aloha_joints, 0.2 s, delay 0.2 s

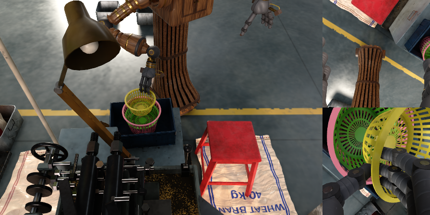R joints -33 58 130 11 -81 90, 365 -478 855, 35 -45 -82, 52 -64 57, 0, tips 0 -13 144, 23 11 146, 0 5 145, -23 10 146. L joints 109 -23 7 8 -115 115, 664 -39 1307, 0 0 -100, 0 -100 0, 126, tips 0 76 145, 23 -74 147, 0 -74 147, -23 -74 147. Torso joints 776. Camera 1366 -953 1998, -56 33 -76, 51 86 0
[1.904, -0.404, 0.124, 0.142, -2.001, 2.011, 1.00, 0.000, 0.076, 0.145, 0.023, -0.074, 0.147, 0.000, -0.074, 0.147, -0.023, -0.074, 0.147, -0.583, 1.016, 2.275, 0.186, -1.417, 1.575, 0.00, 0.000, -0.013, 0.144, 0.023, 0.011, 0.146, 0.000, 0.005, 0.145, -0.023, 0.010, 0.146, 0.776]

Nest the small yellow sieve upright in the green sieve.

[1.891, -0.404, 0.149, 0.137, -2.013, 2.013, 1.00, 0.000, 0.076, 0.145, 0.023, -0.074, 0.147, 0.000, -0.074, 0.147, -0.023, -0.074, 0.147, -0.568, 1.013, 2.240, 0.233, -1.389, 1.555, 0.00, 0.000, 0.000, 0.138, 0.023, 0.003, 0.143, 0.000, 0.001, 0.143, -0.023, 0.004, 0.144, 0.776]
